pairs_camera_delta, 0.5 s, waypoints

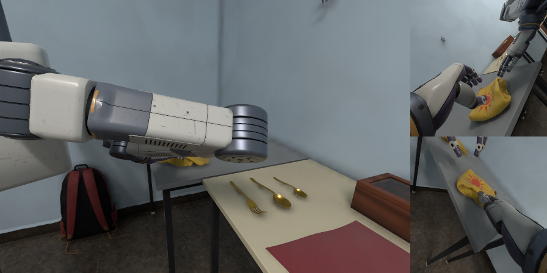R -157 133 733, 10 85 51, 44 -50 74, 28, tips 56 104 75, 26 141 100, 4 153 102, -17 142 100, -39 120 89. L -224 -14 857, 65 75 14, -70 52 49, 35, tips 15 -22 124, 21 -72 126, 4 -72 125, -13 -72 122, -27 -75 109. Camera 1142, 0 -95 -31

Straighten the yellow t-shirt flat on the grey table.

R: position x=+126 y=-143 z=-16 rotation rx=-11.6 ry=+19.8 rz=+15.1 grip=+1 thumb thumb_x=+0 thumb_y=+0 thumb_z=+0 index index_x=+0 index_y=+0 index_z=-1 middle middle_x=+0 middle_y=+0 middle_z=+0 ring ring_x=+0 ring_y=+0 ring_z=+0 | L: position x=+0 y=+0 z=+0 thumb thumb_x=+0 thumb_y=+1 thumb_z=+0 index index_x=+0 index_y=+0 index_z=+0 middle middle_x=+0 middle_y=-1 middle_z=+0 ring ring_x=+1 ring_y=+0 ring_z=+0 little little_x=+0 little_y=+0 little_z=+0
